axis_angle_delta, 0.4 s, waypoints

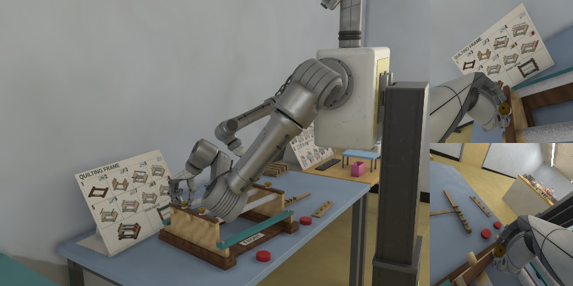R 515 -299 183, 0 1 -100, -98 -19 -1, 30, tips 15 27 134, 26 74 135, 6 74 135, -11 43 71. L 619 68 183, -1 -2 -100, -100 -3 1, 31, tips 15 -27 134, 25 -74 136, 7 -74 136, -11 -43 71. Base. Camera -211 1291 739, 48 -85 -22, -87 -49 -3

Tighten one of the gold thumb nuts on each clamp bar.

right position: -0.1 -0.1 0.0; rotation: -0.02 0.00 1.00 26.5; gripper: 3.0; thumb: 0.0 0.1 0.0; index: 0.0 -0.1 0.0; ring: 0.0 0.0 0.0
left position: -0.1 -0.1 0.0; rotation: 0.05 -0.01 1.00 26.4; gripper: 3.1; thumb: 0.0 0.0 0.0; index: 0.1 0.0 0.0; middle: 0.0 0.1 0.0; ring: 0.0 0.0 0.0
base: 0.0 0.0 0.0
